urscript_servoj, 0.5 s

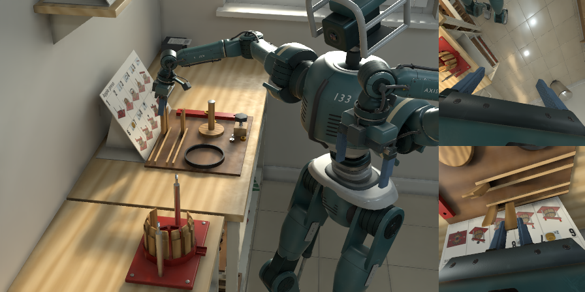R joints 104 113 -113 80 -95 70 -164, 220 -713 136, 13 -10 -99, 73 69 2, 23. L joints -3 128 30 108 135 -98 33, 334 318 480, 0 0 -100, 0 100 0, 110. Torso joints 457. Base. Camera 1185 964 1158, -51 -69 -52, -81 59 1
servoj([1.8195, 1.9659, -1.9770, 1.3934, -1.6557, 1.2201, -2.8688]) # right
rq_move(201) # right
servoj([-0.0514, 2.2414, 0.5221, 1.8800, 2.3505, -1.7117, 0.5699]) # left
rq_move(0) # left
set_torso([0.457])
set_base([0.000, 0.000, 0.0000])

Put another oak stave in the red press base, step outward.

servoj([1.8218, 1.8382, -1.9752, 1.7097, -1.7934, 1.3204, -2.0866]) # right
rq_move(255) # right
